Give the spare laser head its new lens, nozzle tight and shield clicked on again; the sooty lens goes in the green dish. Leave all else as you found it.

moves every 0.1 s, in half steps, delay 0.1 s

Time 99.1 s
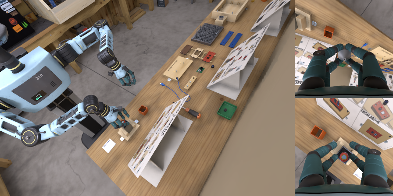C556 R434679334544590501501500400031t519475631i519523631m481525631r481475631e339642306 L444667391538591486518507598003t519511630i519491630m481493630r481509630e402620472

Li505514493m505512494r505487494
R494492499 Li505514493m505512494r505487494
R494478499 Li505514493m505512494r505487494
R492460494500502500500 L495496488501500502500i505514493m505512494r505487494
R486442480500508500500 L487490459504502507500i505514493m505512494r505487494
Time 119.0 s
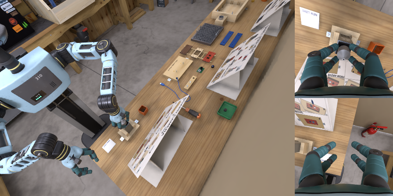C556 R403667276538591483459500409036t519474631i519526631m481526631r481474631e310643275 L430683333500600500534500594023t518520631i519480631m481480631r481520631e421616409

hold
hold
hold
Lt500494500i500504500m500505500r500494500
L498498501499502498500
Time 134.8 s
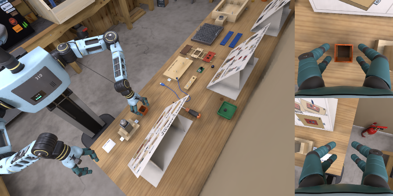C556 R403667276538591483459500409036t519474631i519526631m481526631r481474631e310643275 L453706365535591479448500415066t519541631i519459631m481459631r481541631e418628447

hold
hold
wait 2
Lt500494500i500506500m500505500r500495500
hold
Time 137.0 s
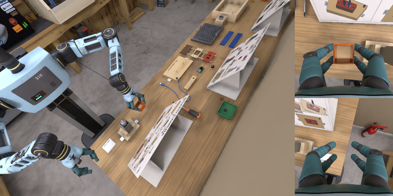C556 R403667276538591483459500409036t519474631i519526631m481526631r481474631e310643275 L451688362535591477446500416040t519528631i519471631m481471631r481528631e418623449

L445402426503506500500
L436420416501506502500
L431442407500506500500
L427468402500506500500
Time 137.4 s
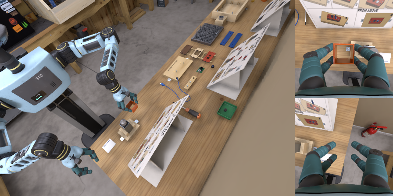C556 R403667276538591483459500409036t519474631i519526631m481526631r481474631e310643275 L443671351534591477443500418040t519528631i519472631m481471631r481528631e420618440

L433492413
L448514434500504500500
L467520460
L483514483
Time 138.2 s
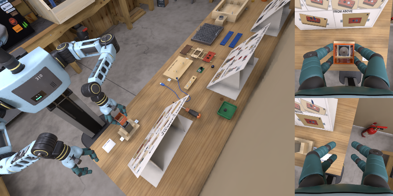C556 R403667276538591483459500409036t519474631i519526631m481526631r481474631e310643274 L430670334533591476440501420040t519528631i519472631m481471631r481528631e423617423

L497502500
L496518501500502500500
L494536502500504500500
L495548504
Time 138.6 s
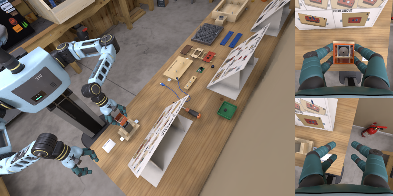C556 R403667276538591483459500409036t519474631i519526631m481526631r481474631e310643274 L430672333533591476440501420040t519528631i519472631m481471631r481528631e423618423

L495548504e500514500
L497540503e500510497
L496532501
L497524500
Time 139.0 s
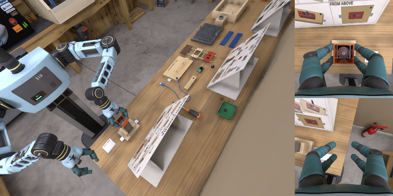C556 R403667276538591483459500409036t519474631i519526631m481526631r481474631e310643274 L430680334532591475439500421040t519528631i519472631m481471631r481528631e423620423

L497520500
L498512501
hold
hold
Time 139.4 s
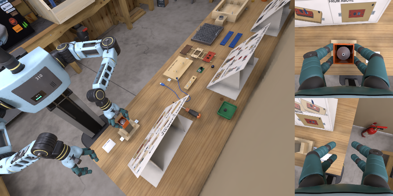C556 R402667276538591483459500409036t519474631i519526631m481526631r481474631e310643274 L430682334533591475439500421040t519528630i519471631m481471631r481528631e423621422

L497504500500500500500
hold
hold
L498500501
hold
hold
hold
L498498501
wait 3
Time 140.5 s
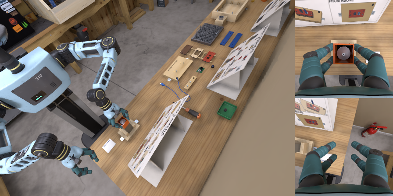C556 R403667276538591483459500409036t519474631i519526631m481526631r481474631e310643274 L430682334532591475439500421042t519529630i519470631m481470631r481529631e423621423

Lt500492499i500514497m500514497r500486497
Lt500498499i500504499m500504499r500496499
Lt500501500i500499500m500499500r500501500
Lt500503500i500497500m500497500r500503500
Lt500505500i500495500m500495500r500506500
Lt500515500i500486500m500485500r500515500
Lt500512500i500488500m500489500r500513500
Lt500507500i500492500r500508500
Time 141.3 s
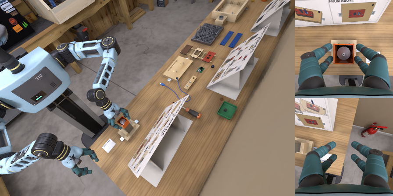C556 R403667276538591483459500409036t519474631i519526631m481526631r481474631e310643274 L430682334532591475439500421061t519539631i519462631m481461631r481538631e423621423

hold
hold
L497494500
L497476500
L498454501
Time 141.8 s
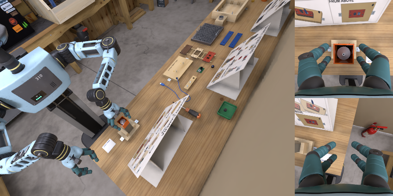C556 R403667276538591483459500409036t519474631i519526631m481526631r481474631e310643274 L430682334533591475439500421069t519543631i519457631m481457631r481543631e423621423

L496428508
L494410518
L489402543
L485404564
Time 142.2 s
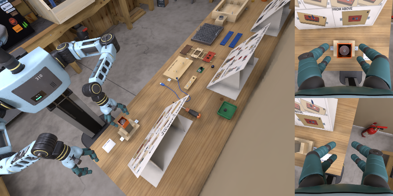C556 R403667276538591483459500409036t519474631i519526631m481526631r481474631e310643274 L429670335533591475439500421069t519543631i519457631m481457631r481543631e423618424

L486422571
L488446561
L491470539
hold
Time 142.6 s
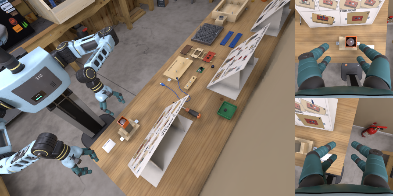C556 R402667277538591483459500409036t519474631i519526631m481526631r481474631e310643274 L427658346533591474439500421069t519543631i519457631m481457631r481543631e421613435

hold
hold
hold
hold
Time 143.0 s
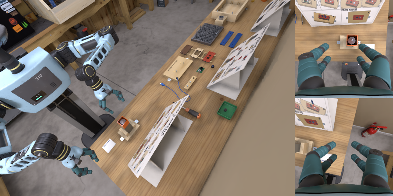C556 R403667276538591483459500409036t519474631i519526631m481526631r481474631e310643275 L427657347532591475439500421069t519543631i519457631m481457631r481543631e421613436

hold
hold
hold
hold
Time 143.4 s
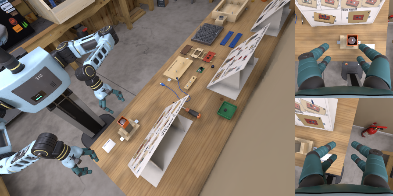C556 R403667276538591483459500409036t519474631i519526631m481526631r481474631e310643274 L427657347532591475439500421069t519543631i519457631m481457631r481543631e421613436

hold
hold
hold
hold
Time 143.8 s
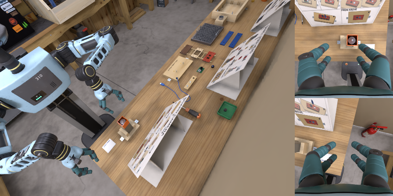C556 R403667276538591483459500409036t519474631i519526631m481526631r481474631e310643274 L427657347532591475439500421069t519543631i519457631m481457631r481543631e421613436

done
